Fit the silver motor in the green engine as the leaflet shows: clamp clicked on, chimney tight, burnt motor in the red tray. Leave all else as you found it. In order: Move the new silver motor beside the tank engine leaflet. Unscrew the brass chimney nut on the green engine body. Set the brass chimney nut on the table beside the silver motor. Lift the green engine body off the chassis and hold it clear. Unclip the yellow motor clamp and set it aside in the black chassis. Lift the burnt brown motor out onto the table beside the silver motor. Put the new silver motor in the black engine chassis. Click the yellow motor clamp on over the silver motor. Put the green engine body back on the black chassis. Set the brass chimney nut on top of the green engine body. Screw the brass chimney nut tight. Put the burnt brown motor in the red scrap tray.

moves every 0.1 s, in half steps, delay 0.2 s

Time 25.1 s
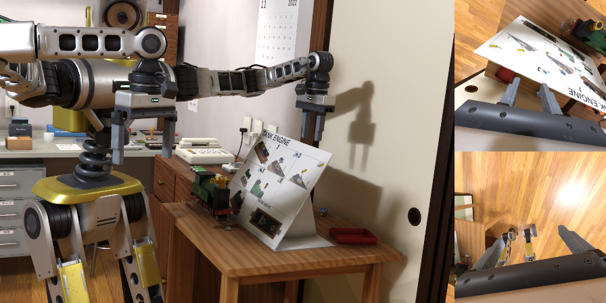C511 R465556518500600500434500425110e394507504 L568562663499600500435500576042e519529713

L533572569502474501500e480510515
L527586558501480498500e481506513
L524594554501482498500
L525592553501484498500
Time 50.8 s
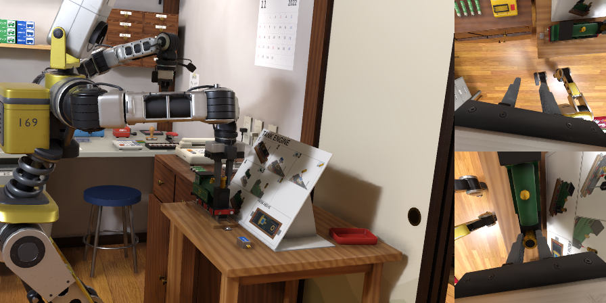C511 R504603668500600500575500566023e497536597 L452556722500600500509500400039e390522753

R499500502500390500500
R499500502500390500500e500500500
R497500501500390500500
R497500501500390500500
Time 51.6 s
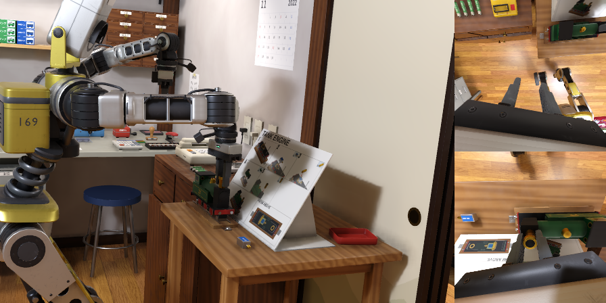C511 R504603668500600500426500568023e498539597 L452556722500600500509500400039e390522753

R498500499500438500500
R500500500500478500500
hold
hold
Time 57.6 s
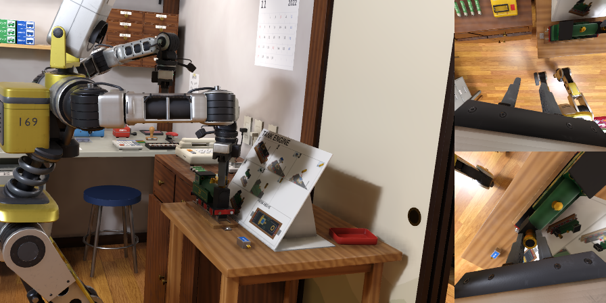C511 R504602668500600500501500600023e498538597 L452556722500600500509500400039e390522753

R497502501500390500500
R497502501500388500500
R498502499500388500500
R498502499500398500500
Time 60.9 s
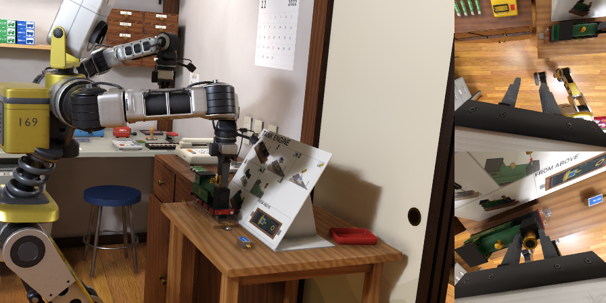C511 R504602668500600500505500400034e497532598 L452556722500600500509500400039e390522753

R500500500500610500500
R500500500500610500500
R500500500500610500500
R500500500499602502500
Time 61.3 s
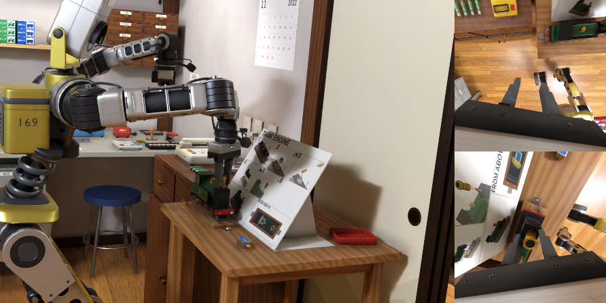C511 R504602668500600500429500429034e496530598 L452556722500600500509500400039e390522753

R500500500499564502500
R500500500500522500500
hold
hold
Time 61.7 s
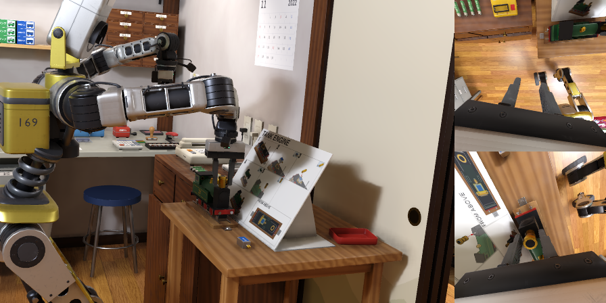C511 R504602668500600500402500481034e496529599 L452556722500600500509500400039e390522753

R500500500500454500466
R500500500500408500500
R500500500500392500500
R500500500500390500500e500502500
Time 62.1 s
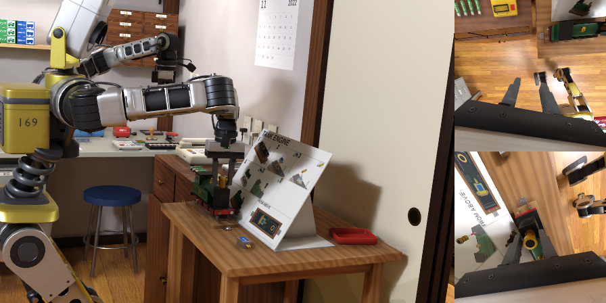C511 R504602668500600500409500459024e496531598 L452556722500600500509500400039e390522753

R500500500500390500500
R500500500500390500500
R500500500500390500500
R502500501500390500500
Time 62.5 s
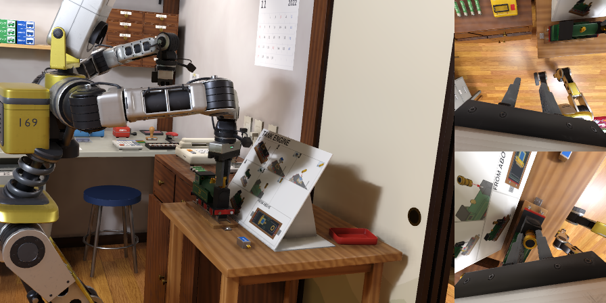C511 R504602668500600500469500405023e497532598 L452556722500600500509500400039e390522753

R502500501500390500500
R502500501500390500500
R502500501500390500500
R501500503500390500500
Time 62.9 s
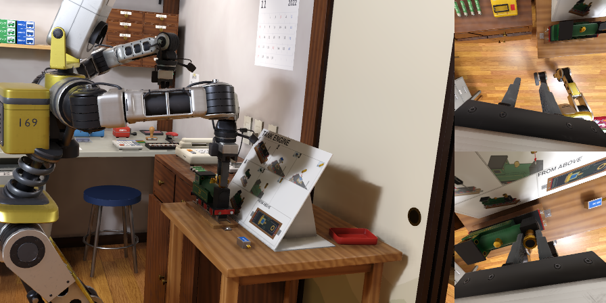C511 R504602668500600500550500413023e497534597 L452556722500600500509500400039e390522753

R501500503500390500500e500502500
R501500503500390500500
R499500502500390500500
R499500502502390501500
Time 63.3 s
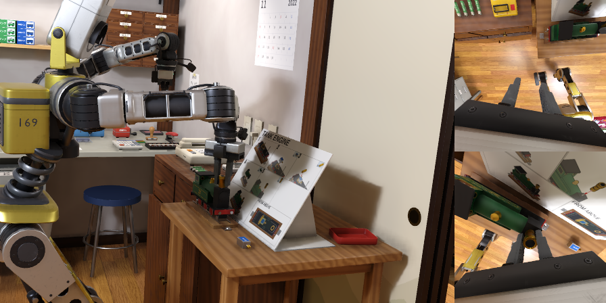C511 R504602668500600500598500479023e497535597 L452556722500600500509500400039e390522753

R499500502502390501500
R499500502500390500500
R499500502500390500500e499496502
R499500502500390500500
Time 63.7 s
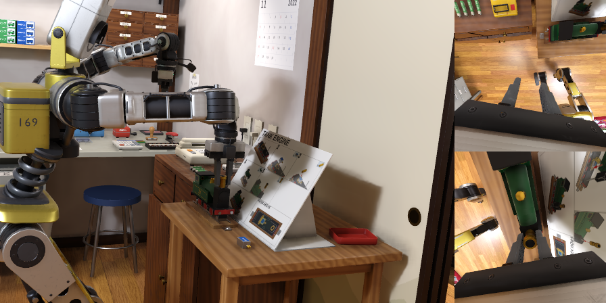C511 R504602668500600500582500558023e497537597 L452556722500600500509500400039e390522753

R499500502500390500500
R499500502500390500500
R497500501500390500500
R497500501500390500500
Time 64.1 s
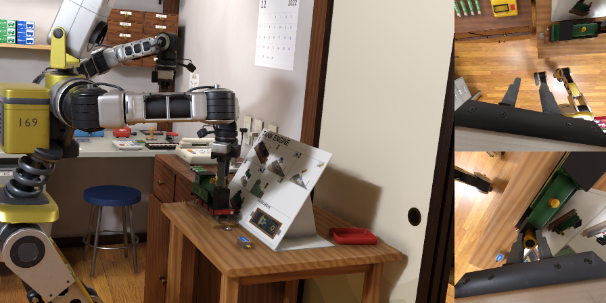C511 R504602668500600500512500599023e497537597 L452556722500600500509500400039e390522753

R497500501500388500500
R497500501500388500500
R498500499500390500500
R498500499500398500500
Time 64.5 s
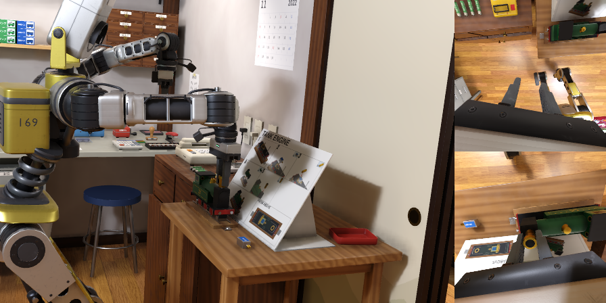C511 R504602668500600500434500575023e498538597 L452556722500600500509500400039e390522753

R498500499500436500500
hold
hold
hold
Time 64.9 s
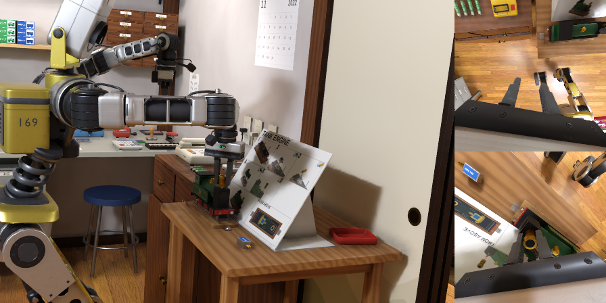C511 R504602668500600500403500525023e498539596 L452556722500600500509500400039e390522753

R500500500500542500511e499490502
R500500500500586500500
R500500500500602500500
R500500500500602500500
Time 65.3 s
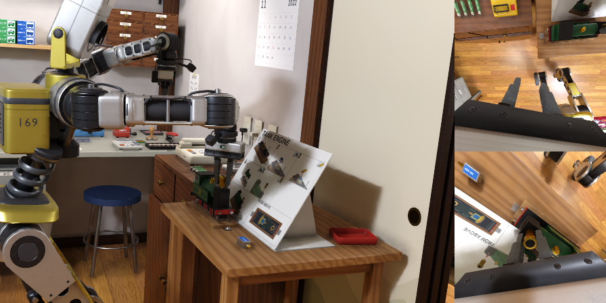C511 R504602668500600500411500545034e498538597 L452556722500600500509500400039e390522753

R500500500500602500500
R500500500500600500500
R500500500500600500500
R500500500500602500500e499492502
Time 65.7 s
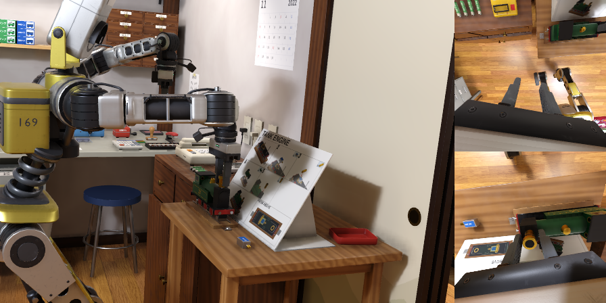C511 R504602668500600500468500595034e498538597 L452556722500600500509500400039e390522753

R500500500500602500500
R500498500500602500500
R500500500502602501500
R500500500502600501500
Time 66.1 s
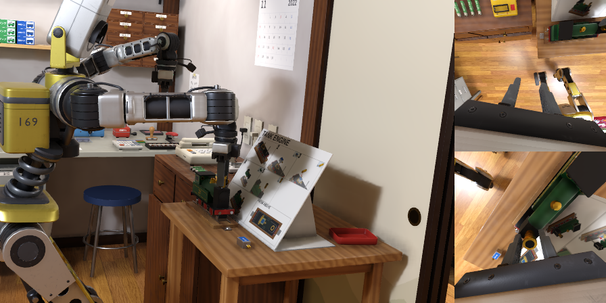C511 R504602668500600500543500590034e497537597 L452556722500600500509500400039e390522753

R501500498500600500500
R501500498500602500500e499490502
R500500500500602500500
R499500502500600500500
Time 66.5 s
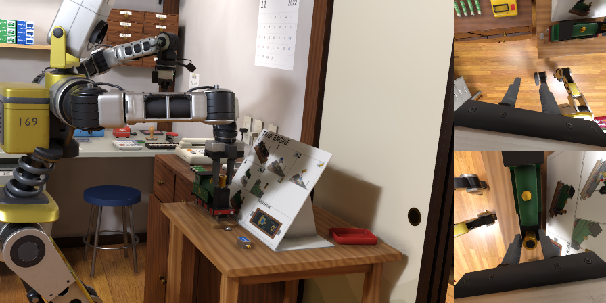C511 R504602668500600500594500535034e497536597 L452556722500600500509500400039e390522753

R500500500500602500500
R500500500500602500500
R500500500500600500500
R500500500500600500500e498488504
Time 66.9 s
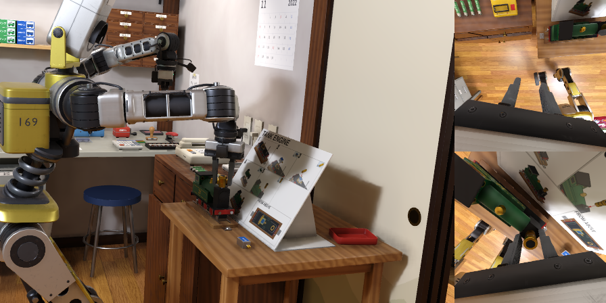C511 R504602668500600500591500459034e497535597 L452556722500600500509500400039e390522753

R500500500500602500500
R500500500500594500500
R500500500500558500500
R500500500500520500500
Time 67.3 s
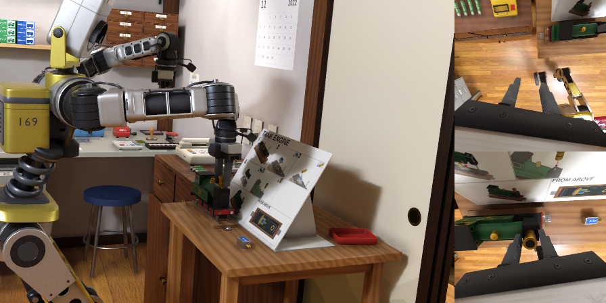C511 R504602668500600500538500408034e497533598 L452556722500600500509500400039e390522753

hold
R500500500500500500500
hold
R500500500500492500466 L500500500500500500539
R500500500500456500500 L500506500500504500500
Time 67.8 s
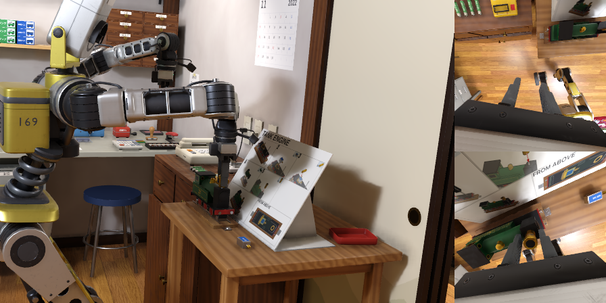C511 R504602668500600500522500402034e497533598 L452556722500600500509500400039e390522753

R500500500500420500500 L498512499500508500500
R500500500500402500500 L498518499500514500500
R500498500500398500500 L498522499500520500500
R500498500500398500500 L496530498500528500500
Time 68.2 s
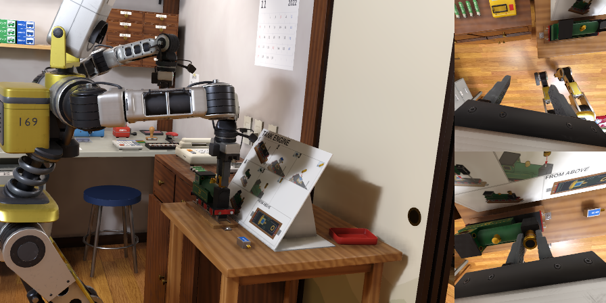C511 R504602668500600500559500419023e497534597 L452558722500600500504500400078e390523753

R500498500500398500500 L495534498500536500500
R500498500500398500500 L495534498500540500500
R500498500500398500500e499496502 L496532498500540500500
R500498500500400500500 L496532498500540500500
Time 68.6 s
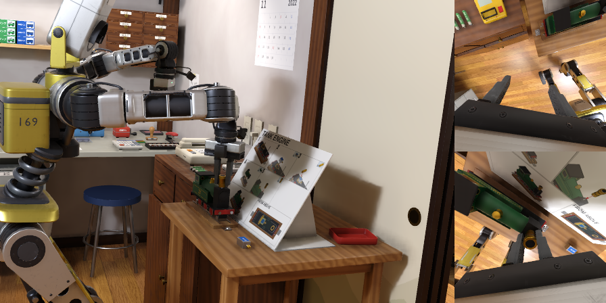C511 R504602668500600500599500484023e497536597 L451565721500600500481500402078e389527755

R500498500500400500500 L496530498500540500500
R500498500500398500500 L496530498500540500500
R500496500500398500500 L496530498500540500500
R500496500500398500500 L496532498498540499500
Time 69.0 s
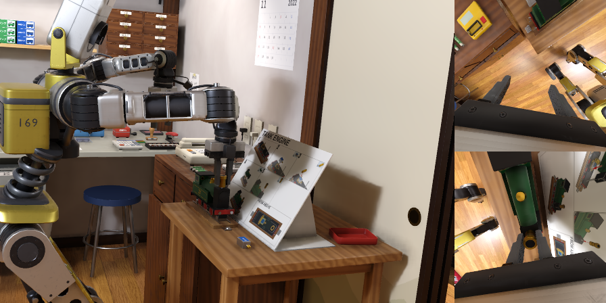C511 R504602668500600500582500557023e497536597 L450572721500600500452500412078e388531755

R500496500500398500500 L496532498498540499500e492510503
R500496500500398500500 L495532498500540500500
R500496500500398500500 L495532496501540498500
R500496500500398500500 L495534498500538500500
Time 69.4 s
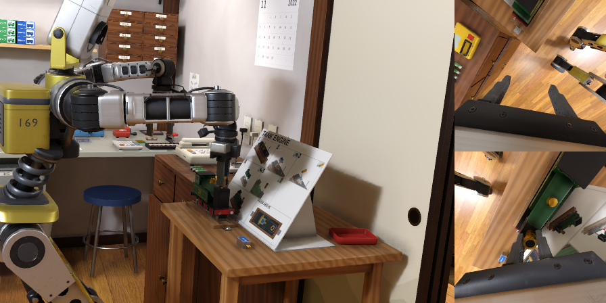C511 R504602668500600500519500598023e497537597 L450579721500600499427500431078e387534756

R500496500500398500500e500498500 L496532498500534500500
R499494502500398500500 L496530498500528500500
R499494502500398500500 L496524498500520500500
R500496500500398500500 L496518498500512500500
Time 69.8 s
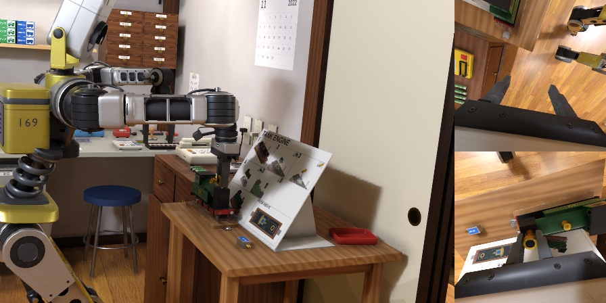C511 R504602668500600500445500583023e498538597 L449586720500600500411500454078e387537757

R500502500500406500500 L498512499
R500502500500442500500
R500500500500480500500
hold
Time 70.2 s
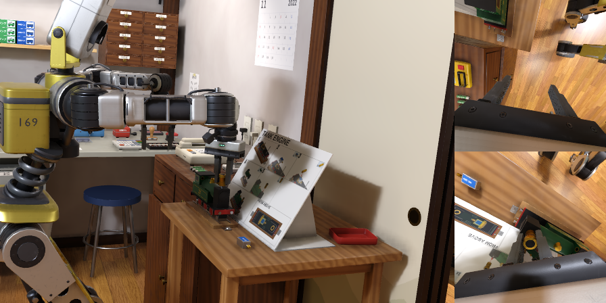C511 R504601668500600500404500527023e498539597 L448590720500600500408500461078e386538757

hold
R499486497500504500500
R500474491500510500500
R502478475500534500500 L500500500
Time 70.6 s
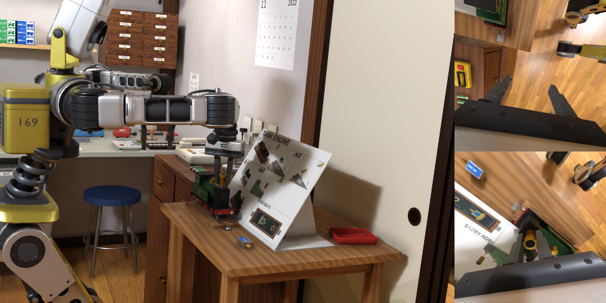C511 R504601668500600500403500524023e498538596 L448590720500600500408500461078e386538757

R505488459500558500500e503484460 L503500497
R507496450500574500500 L516502488
R506502452499580502500 L534504478
R505516454499582502500 L556508462
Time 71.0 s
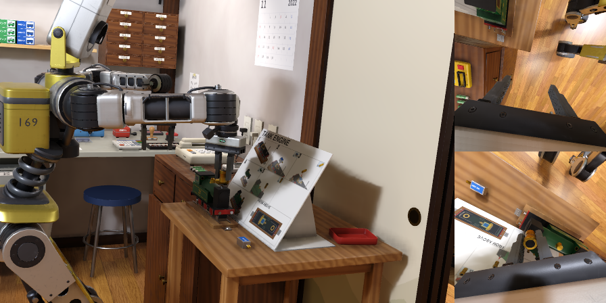C511 R505597661500600500415500553023e498535588 L449590719500600500408500461078e388538756

R503528458500584500500 L575510448
R505542459500584500500 L586510440
R505550459500584500500 L591510437
R504556456500584500500e496518463 L591512437
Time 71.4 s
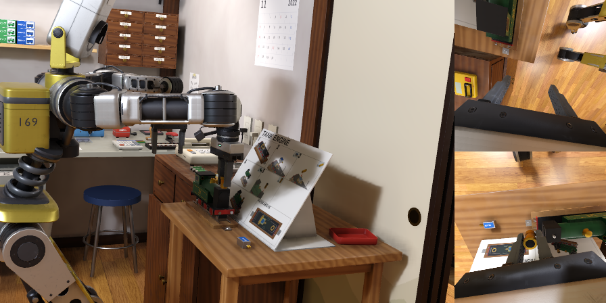C511 R506601652500600500463500593023e498538579 L462591710500600500408499461078e406539749

R505558454500582500500e496518465 L591512437
R506562452500578500500e494520464 L590510439
R505564454500570500500e493524466 L585510441
R502554466500548500500 L569514452
